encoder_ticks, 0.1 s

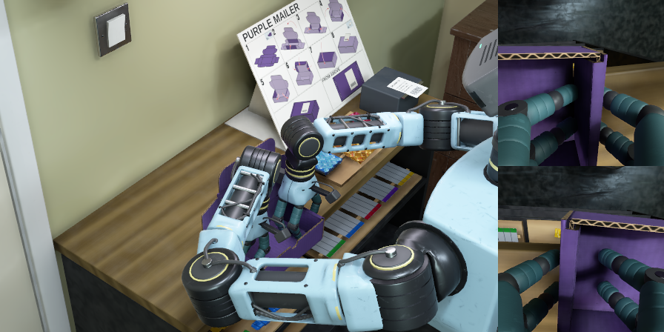R joints 63 19 -71 89 64 -98 -34, 468 -36 818, 0 0 -100, -14 99 0, 32, tips 18 -24 131, 19 24 131, -19 24 131, -19 -24 131. L joints 69 30 -79 97 67 -105 -24, 460 141 825, -2 24 -97, -5 97 24, 6, tips 19 13 128, 19 -9 127, -19 -10 127, -19 12 128. Torso joints 631. Base. Camera -275 907 1879, 54 -58 -61, -73 -69 1
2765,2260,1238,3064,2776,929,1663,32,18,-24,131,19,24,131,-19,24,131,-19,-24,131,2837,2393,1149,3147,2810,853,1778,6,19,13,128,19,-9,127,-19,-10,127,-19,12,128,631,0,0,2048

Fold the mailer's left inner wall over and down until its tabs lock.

2764,2254,1229,3055,2769,930,1661,35,18,-24,131,19,27,133,-19,30,133,-19,-21,130,2837,2391,1148,3143,2810,854,1775,0,19,11,127,19,-7,126,-19,-6,126,-19,2,123,631,0,0,2048
